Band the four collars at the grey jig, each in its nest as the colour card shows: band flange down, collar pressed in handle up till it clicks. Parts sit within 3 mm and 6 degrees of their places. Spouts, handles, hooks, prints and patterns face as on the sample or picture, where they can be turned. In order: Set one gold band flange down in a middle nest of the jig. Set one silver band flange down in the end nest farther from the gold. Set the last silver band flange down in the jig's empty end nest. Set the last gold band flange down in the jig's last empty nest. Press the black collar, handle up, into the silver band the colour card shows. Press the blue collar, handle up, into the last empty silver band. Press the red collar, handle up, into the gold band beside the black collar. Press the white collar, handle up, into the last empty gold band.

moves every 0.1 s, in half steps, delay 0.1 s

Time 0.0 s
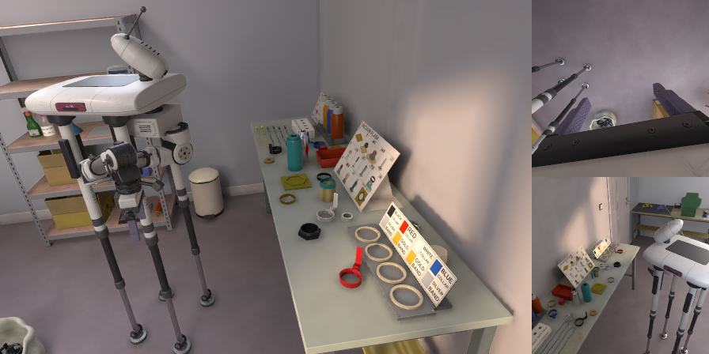C527 R396649466498600497518497402110e342626529

hold
R500494500
R500482500e500482500
R500464500e500464500
R500452500e500454500
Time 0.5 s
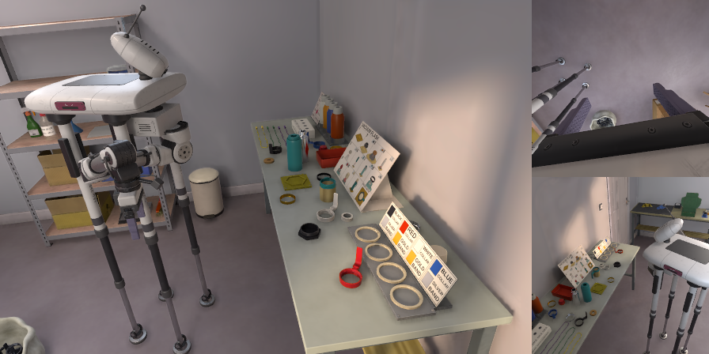C527 R397645466498600497518497402110e342622529

R500448500e502452500
R500454500e502456500
R500464500e500464500
R500472500e498468500
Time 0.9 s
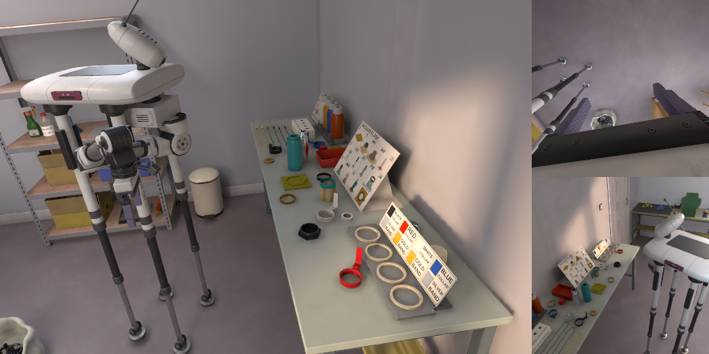C527 R396635466498600497518497402110e342613529

R500482500e496476501
hold
hold
hold
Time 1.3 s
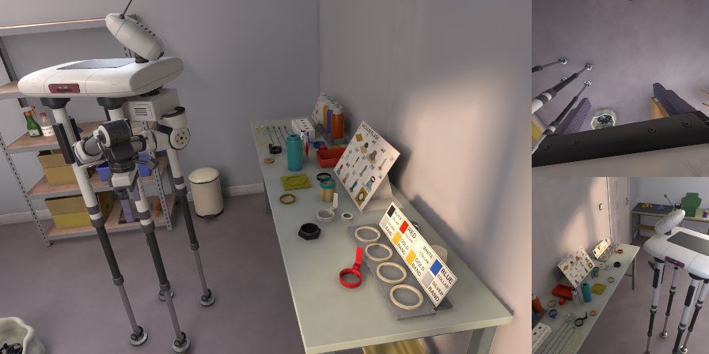C527 R396633466498600497518497402110e342610529

hold
hold
R500500500 B502498501
B506494505
B511489509
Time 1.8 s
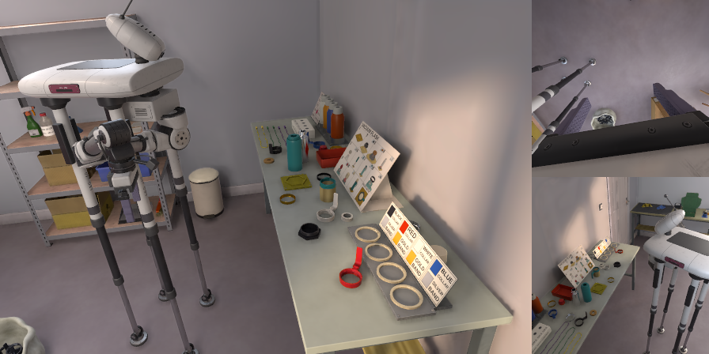C527 R397632466498600497518497402110e342610529

B517483514
B522478518
B527474521
B531470524
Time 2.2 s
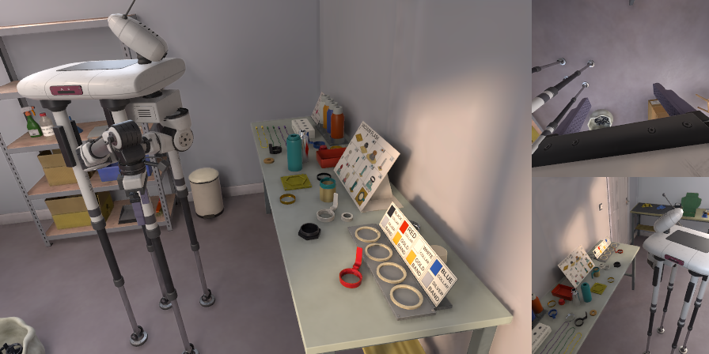C527 R410632459498600497523497403110e354610517

B535467527
B538464530
B540462531
B541460533
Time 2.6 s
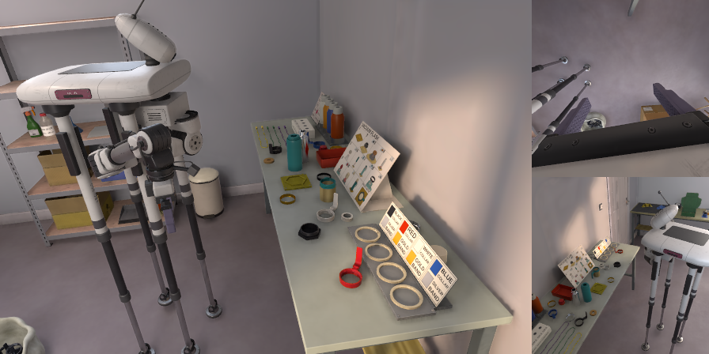C527 R434632447498600497531497405110e375610500

B542460534
B543459534
B543460533
B541461532
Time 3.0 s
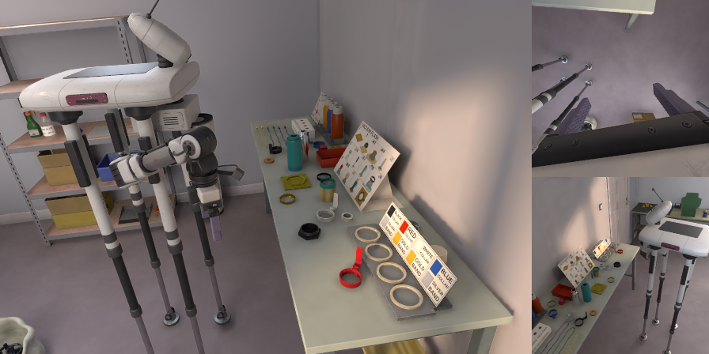C527 R461632438499600497540497408110e394610487

B539463531
B536465529
B533468526
B529472523
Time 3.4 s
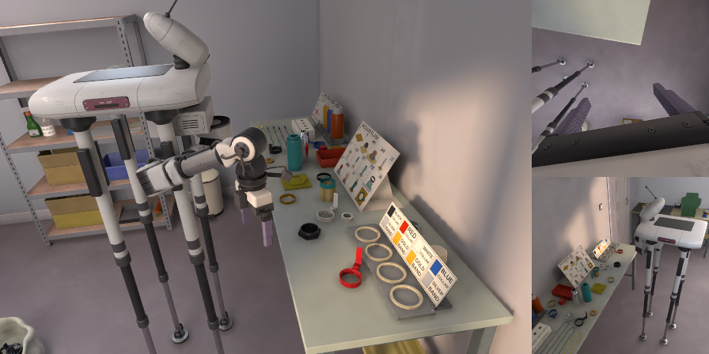C527 R490632430499600496548497412110e418610472

B524477519
B519481515
B514485512
B509491508
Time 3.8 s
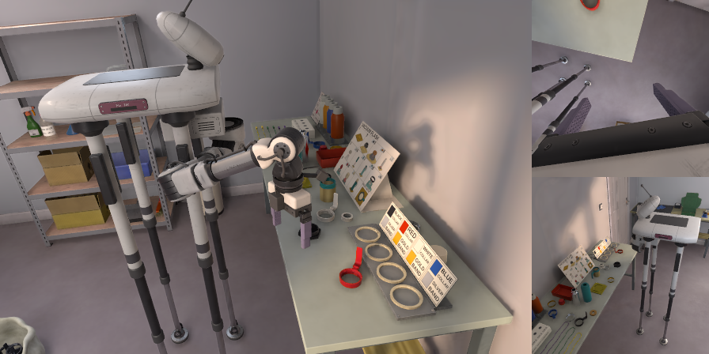C527 R510632426499600496554497416110e437610463

B504496503
hold
hold
hold
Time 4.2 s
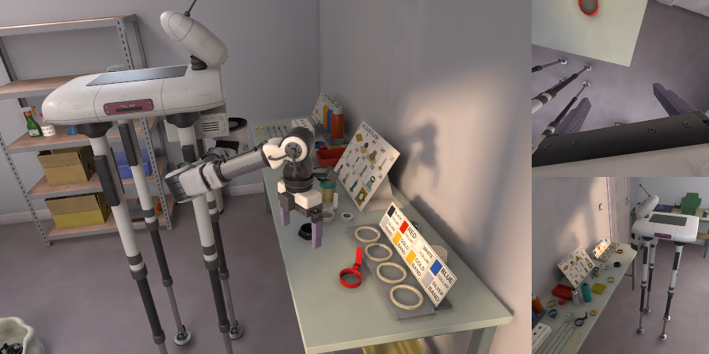C527 R513632425499600496554497416110e439610463

hold
hold
hold
R508504513
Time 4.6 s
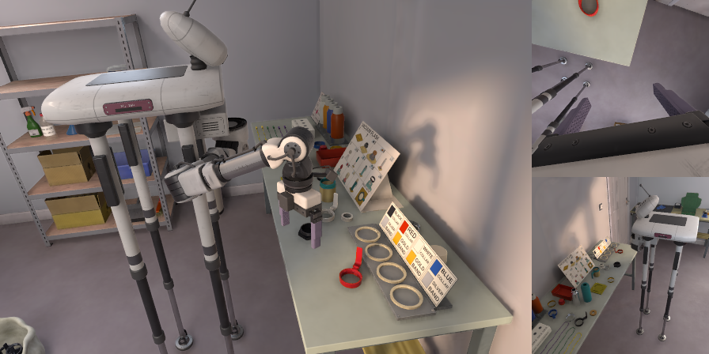C527 R513632425499600496554497416110e439610463

R520510530500498500482
R534518548500494500500e500490502
R546524565500490500500e501468506
R554528580498480500500e501452510
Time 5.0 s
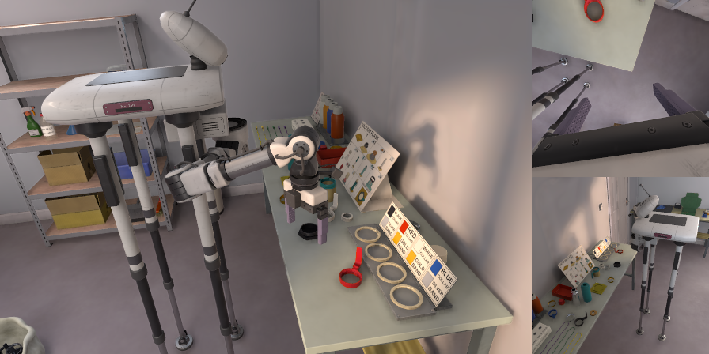C527 R520636435499600496558497419110e439607463

R562532591496472499500e507454509
R562534595493466495500e516478502
R562534595491462493500e523506493
R560534595489462491500e527518489
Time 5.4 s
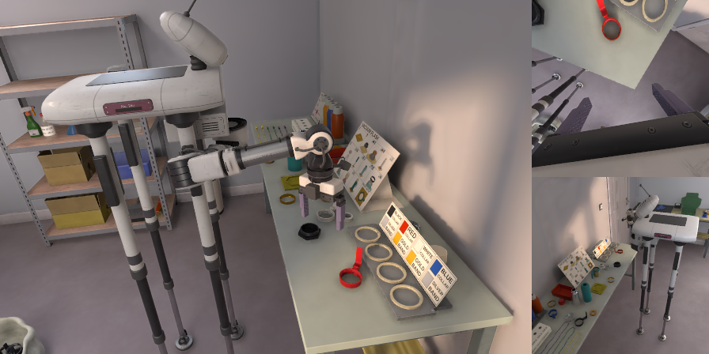C527 R533643456503599490576491435093e443602463

R559536597486462488500e531516490
R555536600486462486500e531512492
R551536600486462486500e535514492
R547536603486462488500
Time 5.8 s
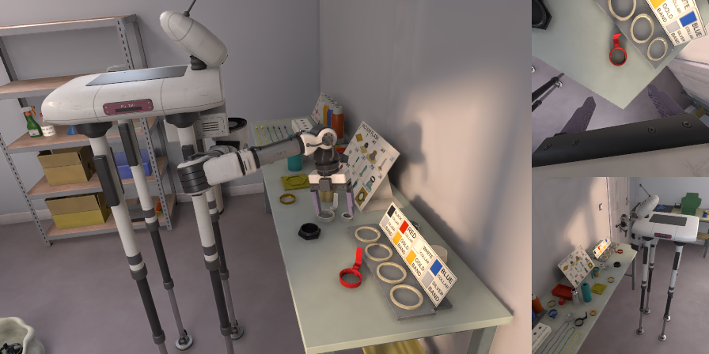C527 R546651477517597482589477461092e450605461

R543536603488462487500e551534488
R536536606490462487500e555534491
R528538609493462491500e558520495
R518538613495462495500e562512498
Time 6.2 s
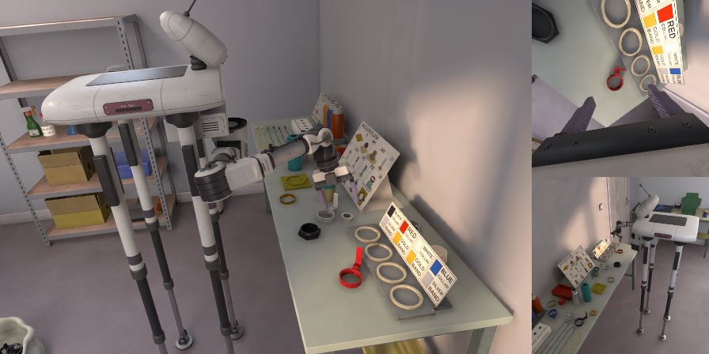C527 R553658498529594481594468487092e459609460

R508540614498462496500e567512504
R498540613500462502500e569510505
R490540614501462506500
R482540613501462510500
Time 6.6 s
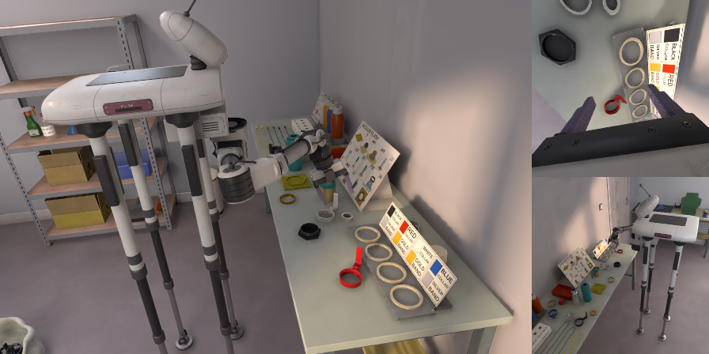C527 R554668526534594490593468518092e479612461

R474540612502464514500
R463540609502464518500e595510530
R457540608503462520500e596506538
R451540605501462522500
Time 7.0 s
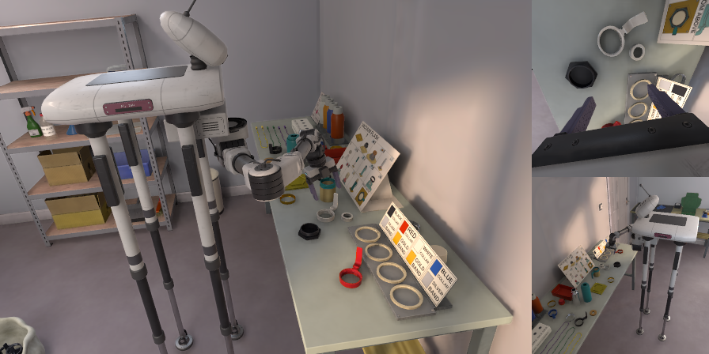C527 R546677551523597499588479544092e499614467

R447538604499462522500
R444538600499462522500
R440538598499462520500
R438540597496462517500
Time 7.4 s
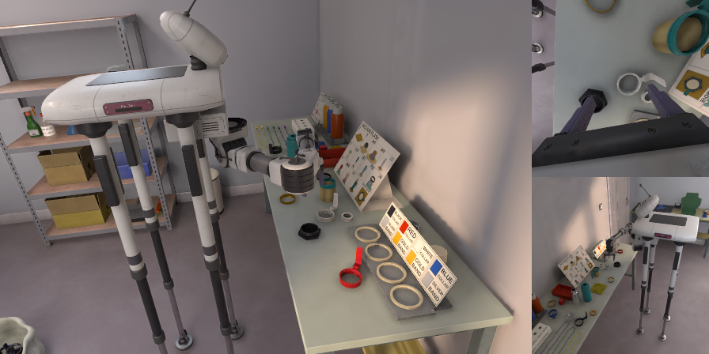C527 R534685573507600502573494568092e522619482

R437540595496464513500e595520601
R437540593499468508500
R439542588501472504500
R444542580500482502500
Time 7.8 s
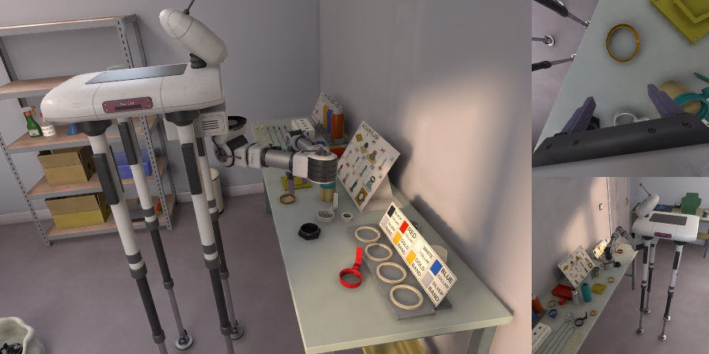C527 R520694593500600500555500584092e541625506

R452540569500490500500
R468534548
R481526529
R491514511
